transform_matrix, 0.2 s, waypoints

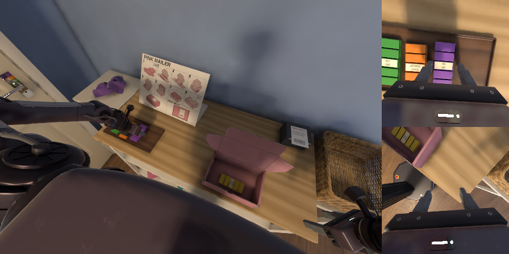R 298 -318 174, 17 18 -97, 70 -72 -1, 65. L 386 477 27, 34 0 -94, 1 -100 1, 59. Base. Camera 119 31 700, 51 24 -82, 42 -91 0
right matrix: 0.696 0.697 0.172 0.298 0.674 -0.717 0.176 -0.318 0.246 -0.007 -0.969 0.174; gripper: 0.065
left matrix: 0.941 0.014 0.339 0.386 0.016 -1.000 -0.002 0.477 0.339 0.007 -0.941 0.027; gripper: 0.059
base: 0.000 0.000 0.000

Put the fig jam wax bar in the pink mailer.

right matrix: 0.698 0.694 0.176 0.298 0.671 -0.720 0.178 -0.318 0.251 -0.007 -0.968 0.174
left matrix: 0.940 0.001 0.341 0.384 0.002 -1.000 -0.003 0.476 0.341 0.004 -0.940 0.023
base: -0.001 -0.001 0.000
